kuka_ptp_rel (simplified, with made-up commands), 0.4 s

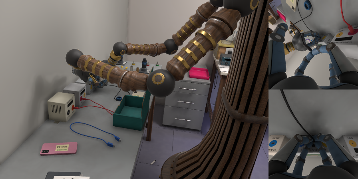R joints 34 37 -78 92 15 -80 4, 765 -77 847, 48 -1 -88, 64 69 34, 7, tips 0 -10 177, 13 0 178, 2 17 177, -13 -1 177. L joints 42 45 -66 77 93 -78 -73, 745 81 976, -2 -82 -57, 2 57 -82, 0, tips 0 7 163, 116 0 177, 0 -8 163, -116 0 177. Torso joints 442. Base. Camera 334 1279 1465, 13 -90 -42, -98 -17 5

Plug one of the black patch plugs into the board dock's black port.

R: PTP_REL {A1 -1.20, A2 0.72, A3 0.89, A4 -1.76, A5 0.63, A6 0.83, A7 -0.18}
R: GRIP(0.0)
L: PTP_REL {A1 -0.19, A2 0.09, A3 0.07, A4 -0.37, A5 0.10, A6 0.01, A7 -0.16}
SET_base({forward -0.4, left 0.0, turn_left -0.02})
